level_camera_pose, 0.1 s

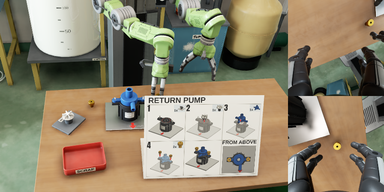R 112 904 1096, 0 100 -1, 15 1 99, 76, tips 19 -46 147, 18 46 147, -18 46 147, -18 -46 147. L 287 847 1159, -10 99 -6, -96 -8 26, 126, tips 18 74 147, 18 -74 147, -18 -74 147, -18 74 147. Base. Camera 1833, 3 65 76, 100 -5 0
R528726524500600499515501599076t500500500i500500500m500500500r500500500 L572712540490599494404492526126t500500500i500500500m500500500r500500500 B500500500

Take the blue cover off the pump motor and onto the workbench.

R524714520500600500542500591076t500499500m500501500r500499500
